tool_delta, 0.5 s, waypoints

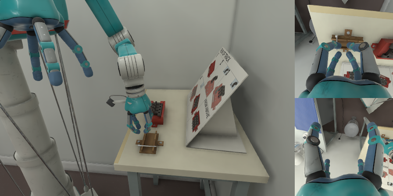R -172 86 280, 3 97 -22, 77 12 63, 126, tips 0 -73 123, 72 0 123, 0 72 123, -72 0 123. L -36 354 506, 9 100 -3, -65 8 76, 23, tips 0 19 123, 18 0 122, 0 -18 122, -18 0 123. Base. Camera 426, -2 43 90, 100 5 0

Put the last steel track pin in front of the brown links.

R501500501500500500500i500500500 L517483528492506509503t500501500i502500501m500498501r498500501 B500500500
